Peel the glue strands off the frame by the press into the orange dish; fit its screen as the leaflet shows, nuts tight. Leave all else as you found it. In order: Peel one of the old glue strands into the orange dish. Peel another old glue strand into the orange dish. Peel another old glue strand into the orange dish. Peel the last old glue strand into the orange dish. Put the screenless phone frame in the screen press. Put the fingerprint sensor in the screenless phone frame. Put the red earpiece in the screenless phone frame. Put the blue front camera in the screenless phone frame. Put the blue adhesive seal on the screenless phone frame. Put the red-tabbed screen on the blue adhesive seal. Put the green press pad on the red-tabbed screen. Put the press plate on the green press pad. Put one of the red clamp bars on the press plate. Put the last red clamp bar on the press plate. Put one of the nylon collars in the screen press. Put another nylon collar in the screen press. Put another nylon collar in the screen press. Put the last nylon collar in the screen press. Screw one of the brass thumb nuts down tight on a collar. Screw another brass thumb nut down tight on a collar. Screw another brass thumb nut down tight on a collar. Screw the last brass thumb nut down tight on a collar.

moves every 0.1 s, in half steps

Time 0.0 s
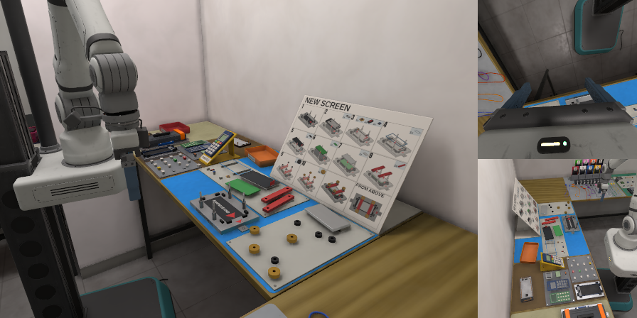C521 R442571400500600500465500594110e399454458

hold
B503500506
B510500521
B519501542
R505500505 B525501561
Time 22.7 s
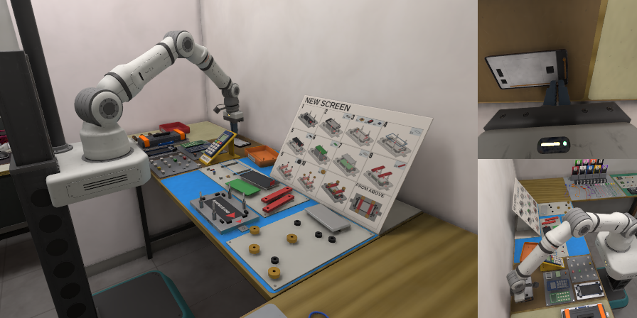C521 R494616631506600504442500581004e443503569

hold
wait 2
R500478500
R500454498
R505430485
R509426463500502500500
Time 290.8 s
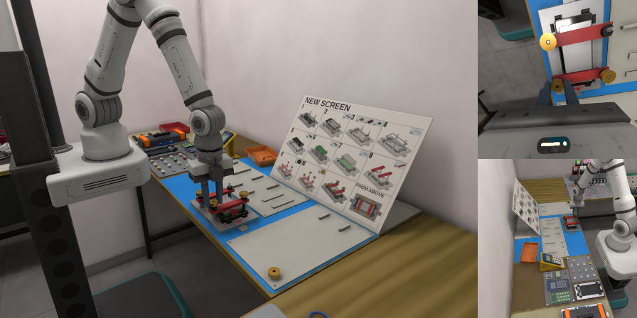C521 R480604437501600500594500535026e439467464

R500500500500622500500
R500500500502622500500
R500500500500622498500
R500500500500622500500
R500502500500622500500
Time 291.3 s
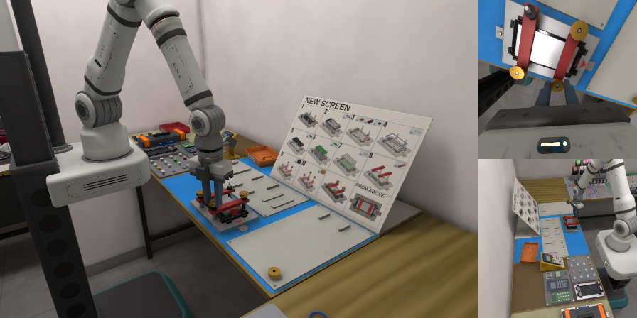C521 R480604437501600500577500436026e439467464

R500502500500622500500
R500502500500622500500
R500502500500622500500
R500502500500622500500
R500502500502614500510
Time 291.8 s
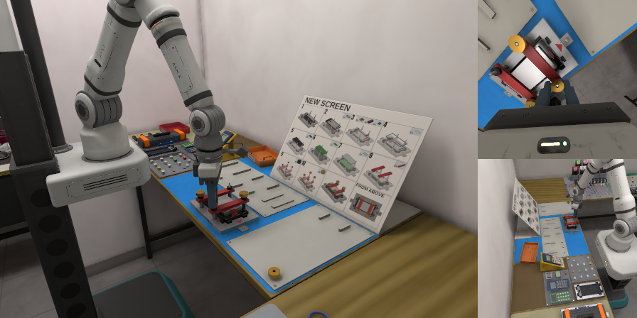C521 R480604437501600500484500401026e439467464

R500502500502576500506
R500500500500532500500
hold
R500498500500500500500
hold
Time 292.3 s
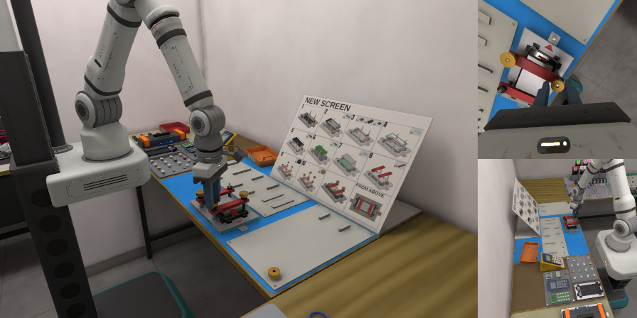C521 R480604437501600500461500408032e439467464

hold
hold
R500500500500454500500
R500500500500406500500
R500500500498380500500
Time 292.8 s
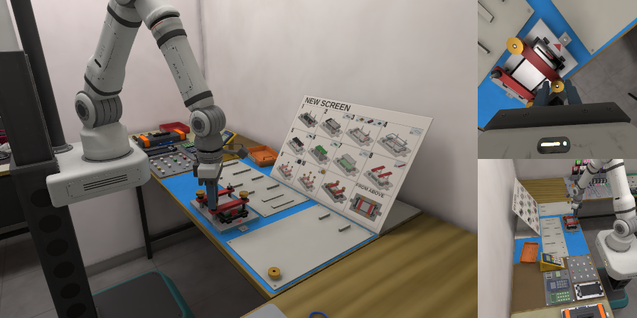C521 R480605437500600500500500400032e439467464

R500500500498378498500
R500500500500378498500
R500500500500378500500
R500500500500378500500
R500500500500378500500
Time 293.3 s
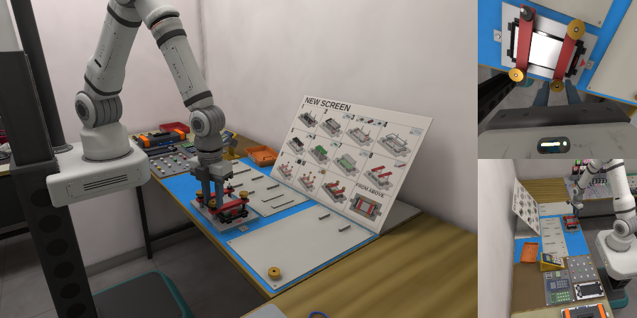C521 R480605437501600500586499450032e439467464

R500500500500378500500
R500500500498378500500
R500500500498378500500
R500500500500378500500
R500500500500378500500
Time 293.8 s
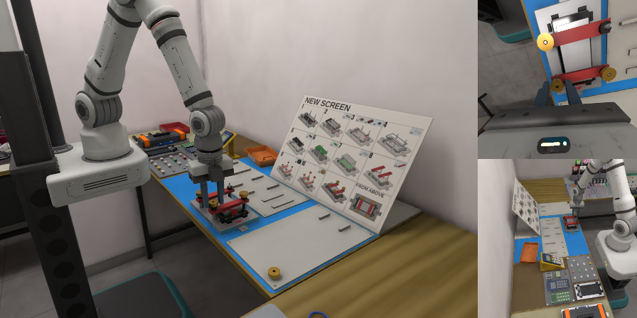C521 R480605437501600500587499550032e439467464

R500500500500378500500
R500500500498378500500
R500500500500378500500
R500500500500378500500
R500500500500378500500
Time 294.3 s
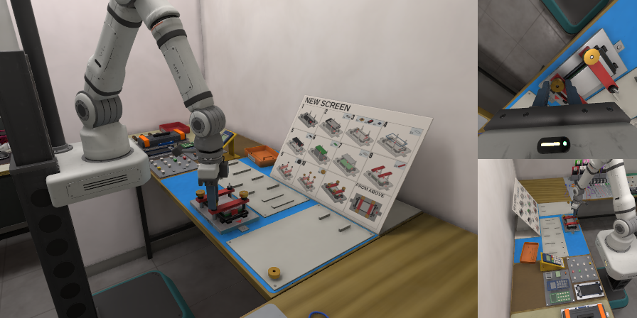C521 R480605437501600500500500600032e439467464

R500500500498378500500
R500500500498378500500
R500500500500378500500
R500500500500378500500
R500500500500378500500
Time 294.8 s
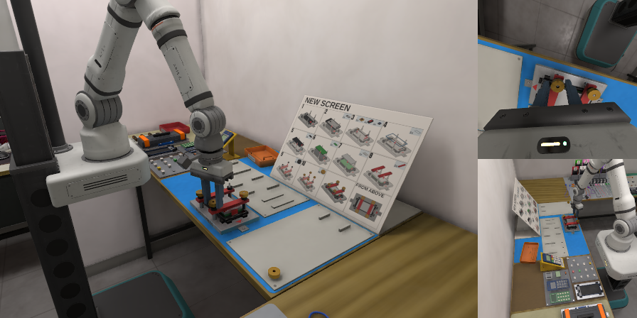C521 R480605437501600500414500550032e439467464

R500500500500378500500
R500500500500378500500
R500500500500378498500
R500500500500378498500
R498498500498386498500
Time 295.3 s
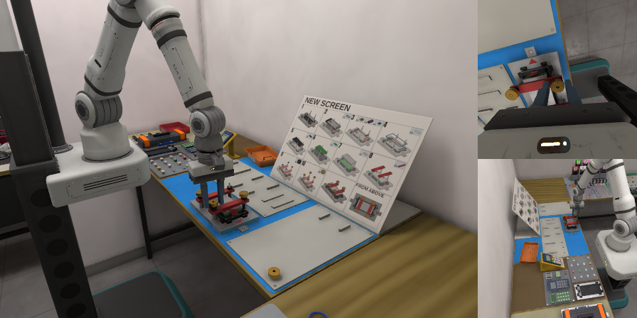C521 R480605437501600500413501450032e439467464

R500500500498426500500
R500500500500468500500
hold
hold
hold
